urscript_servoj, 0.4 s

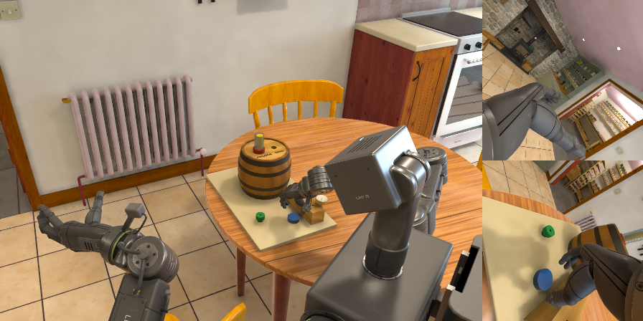R joints 77 89 -93 121 42 -56 43, 453 -426 68, 0 -31 -95, 100 2 0, 53, tips 13 7 105, 20 72 106, 5 72 106, -8 33 55, -18 33 50. L joints 67 63 -35 132 20 -77 153, 538 264 474, 88 -47 11, -47 -88 3, 81, tips 13 10 103, 18 -89 104, 3 -89 105, -11 -90 102, -24 -88 86. Torso joints 616. Base. Camera -69 580 949, 50 -68 -53, -80 -59 0
servoj([1.3384, 1.5535, -1.6312, 2.1164, 0.7246, -0.9859, 0.7502]) # right
rq_move(88) # right
set_thumb([0.013, 0.007, 0.105]) # right
set_index([0.020, 0.072, 0.106]) # right
set_middle([0.005, 0.072, 0.106]) # right
set_ring([-0.008, 0.033, 0.055]) # right
set_little([-0.018, 0.033, 0.050]) # right
servoj([1.1669, 1.1016, -0.6136, 2.3014, 0.3412, -1.3483, 2.6785]) # left
rq_move(0) # left
set_thumb([0.013, 0.010, 0.103]) # left
set_index([0.018, -0.089, 0.104]) # left
set_middle([0.003, -0.089, 0.105]) # left
set_ring([-0.011, -0.090, 0.102]) # left
set_little([-0.024, -0.088, 0.086]) # left
set_torso([0.616])
set_base([0.000, 0.000, 0.0000])

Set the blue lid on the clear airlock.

servoj([1.3175, 1.5413, -1.6464, 2.1010, 0.6925, -0.9629, 0.7757]) # right
rq_move(95) # right
set_thumb([0.013, 0.009, 0.105]) # right
set_index([0.020, 0.070, 0.106]) # right
set_middle([0.005, 0.070, 0.106]) # right
set_base([0.000, 0.000, -0.0002])
